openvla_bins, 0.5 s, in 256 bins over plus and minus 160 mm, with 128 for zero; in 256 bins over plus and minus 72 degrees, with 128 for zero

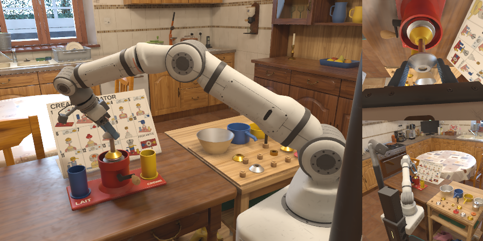R -236 41 1007, 43 71 57, -59 -25 76, 57. Base. Camera 582, -3 -94 -33

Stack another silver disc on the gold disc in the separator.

129 155 138 128 128 128 114 128 128 128
